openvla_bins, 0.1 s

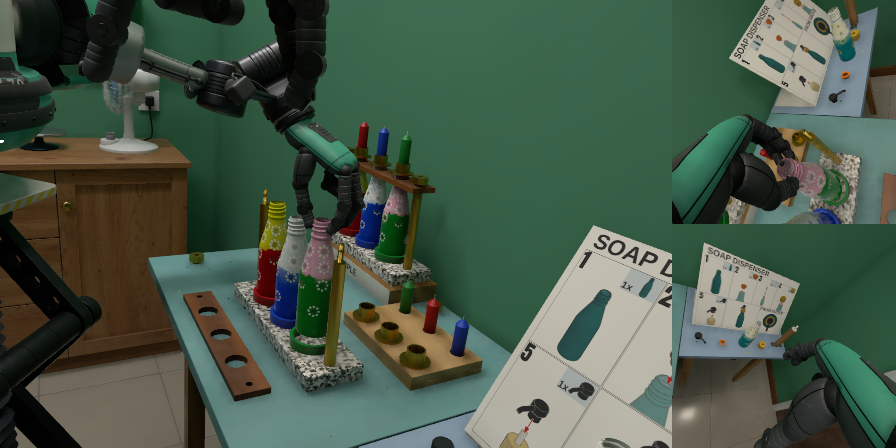R -77 -85 288, -9 94 31, 99 13 -10, 96, tips 15 -12 123, 24 105 124, 6 106 125, -10 40 66, -21 39 59. L -18 -3 713, -9 95 30, -94 -18 28, 19, tips 15 -29 124, 24 -63 126, 6 -64 125, -11 -43 56, -22 -42 51. Base. Camera 435, 9 -95 -31

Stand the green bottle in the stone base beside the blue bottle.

128 128 128 128 128 128 255 128 128 128 128 128 128 128 128 128 128 128 128 128 128 128 128 130 128 127 128 128 12 128 128 128 128 128 128 128 128 128 128 128 128 128 128 128 128 128 128
